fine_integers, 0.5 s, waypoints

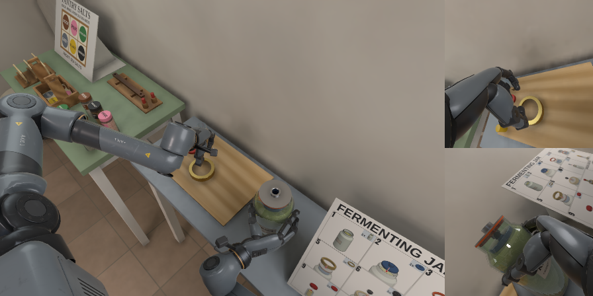R 544 62 909, 80 59 -8, 59 -80 1, 96, tips 17 -14 121, 29 110 122, 6 106 125, -18 105 121. L 519 342 915, -1 1 -100, -80 -60 0, 22, tips 17 -20 108, 26 -73 109, 6 -44 75, -13 -40 67. Base. Camera 244 -160 1630, 36 52 -77, 78 -62 -6
54390,6182,90864,-19440,-6461,-17893,9600,1673,-1353,12135,2948,10989,12184,560,10556,12478,-1782,10501,12074,51914,34249,91463,-28066,14020,135,2230,1699,-1957,10789,2637,-7314,10911,560,-4359,7464,-1307,-3985,6657,0,0,0

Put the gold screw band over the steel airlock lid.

54394,6236,90841,-19459,-6495,-17855,8950,1588,1866,12441,3248,8490,12783,560,8884,12565,-2483,9817,12197,51443,37643,86541,-28190,13776,137,2227,1687,-1902,10790,2633,-7381,10920,560,-4343,7493,-1311,-3984,6667,-4,2,3
